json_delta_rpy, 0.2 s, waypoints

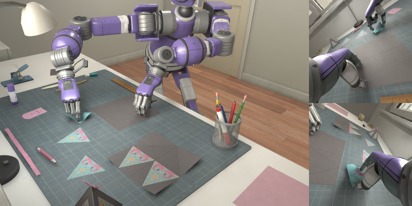R 521 -539 18, 0 5 -100, 99 11 0, 25, tips 15 20 124, 15 75 126, 6 43 73, -10 41 65. L 525 -282 18, 1 -1 -100, -68 73 -1, 50, tips 15 -14 124, 21 -79 125, 4 -79 125, -13 -80 121. Camera 1453 -457 559, -85 20 -48, 22 98 1

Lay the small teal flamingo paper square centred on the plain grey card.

{"right": {"position": {"x": -3.2, "y": 26.4, "z": -1.0}, "rotation": {"roll": 0.5, "pitch": 0.1, "yaw": 1.5}, "grip": 0.24, "thumb": {"thumb_x": -0.2, "thumb_y": 0.6, "thumb_z": 0.0}, "index": {"index_x": 0.0, "index_y": -2.0, "index_z": 0.0}, "middle": {"middle_x": 0.0, "middle_y": 0.1, "middle_z": 0.3}, "ring": {"ring_x": 0.0, "ring_y": 0.0, "ring_z": 0.1}}, "left": {"position": {"x": -0.2, "y": 0.4, "z": -5.1}, "rotation": {"roll": -0.2, "pitch": -0.2, "yaw": 0.0}, "grip": 0.54, "thumb": {"thumb_x": 1.0, "thumb_y": 2.6, "thumb_z": 0.3}, "index": {"index_x": 0.1, "index_y": 0.0, "index_z": 0.3}, "middle": {"middle_x": 0.0, "middle_y": -0.3, "middle_z": 0.1}, "ring": {"ring_x": 0.0, "ring_y": 0.2, "ring_z": 0.0}}}
